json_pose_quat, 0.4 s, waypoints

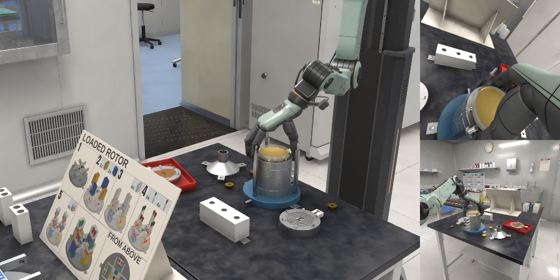R 574 34 128, 3 4 -100, 74 -68 -1, 100, tips 20 -3 149, 27 116 150, 5 117 149, -16 110 145. Base. Camera 1739 798 749, -70 -61 -38, -66 76 0
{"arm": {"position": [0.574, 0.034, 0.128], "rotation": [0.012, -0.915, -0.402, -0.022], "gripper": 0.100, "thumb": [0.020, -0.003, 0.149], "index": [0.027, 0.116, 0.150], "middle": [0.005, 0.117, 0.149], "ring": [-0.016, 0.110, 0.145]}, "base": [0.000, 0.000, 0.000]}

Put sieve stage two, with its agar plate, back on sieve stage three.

{"arm": {"rotation": [0.014, -0.915, -0.402, -0.021], "gripper": 0.114, "thumb": [0.019, -0.012, 0.147], "index": [0.027, 0.121, 0.149], "middle": [0.004, 0.125, 0.149], "ring": [-0.016, 0.121, 0.145]}}
